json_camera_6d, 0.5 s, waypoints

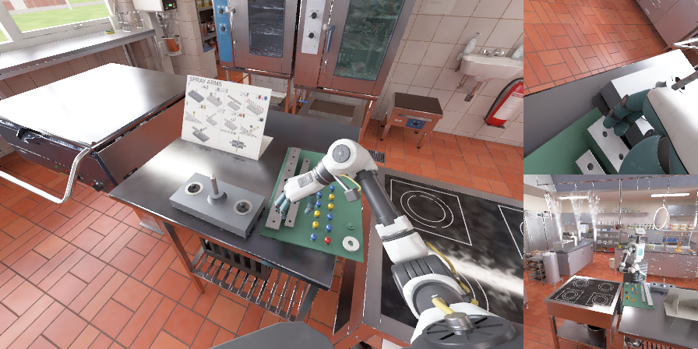R 101 111 639, -1 71 70, -99 7 -9, 56, tips 15 11 124, 24 82 125, 6 82 125, -10 40 66, -22 39 60. Base. Head -17 44. Camera 622, 0 -72 -69
{"arm": {"position": [0.101, 0.111, 0.639], "rotation": [0.115, 0.698, -0.707, -0.993, 0.071, -0.091], "gripper": 0.056, "thumb": [0.015, 0.011, 0.124], "index": [0.024, 0.082, 0.125], "middle": [0.006, 0.082, 0.125], "ring": [-0.010, 0.040, 0.066], "little": [-0.022, 0.039, 0.060]}, "base": [0.000, 0.000, 0.000], "head": [-0.299, 0.759]}

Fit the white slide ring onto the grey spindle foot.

{"arm": {"position": [0.269, 0.181, 0.624], "rotation": [0.468, 0.611, -0.638, -0.884, 0.325, -0.337], "gripper": 0.056, "thumb": [0.015, 0.012, 0.124], "index": [0.024, 0.083, 0.125], "middle": [0.007, 0.083, 0.125], "ring": [-0.010, 0.040, 0.066], "little": [-0.021, 0.039, 0.060]}, "base": [0.000, 0.000, 0.000], "head": [-0.298, 0.758]}
